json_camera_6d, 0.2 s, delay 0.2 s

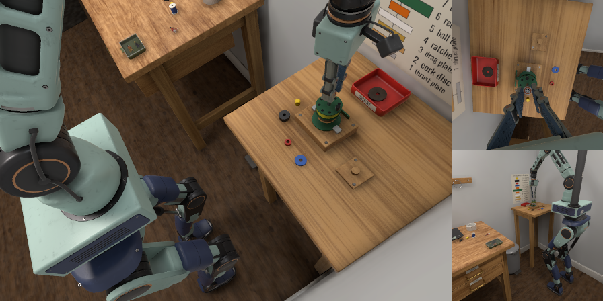R 225 -132 599, 19 45 87, -61 75 -26, 21. Base. Camera 1479, -19 -45 -87
{"arm": {"position": [0.225, -0.132, 0.599], "rotation": [0.772, 0.479, -0.416, -0.606, 0.752, -0.258], "gripper": 0.021}, "base": [0.000, 0.000, 0.000]}

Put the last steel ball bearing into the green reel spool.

{"arm": {"position": [0.231, -0.117, 0.628], "rotation": [0.772, 0.479, -0.418, -0.606, 0.753, -0.256], "gripper": 0.011}, "base": [0.000, 0.000, 0.000]}
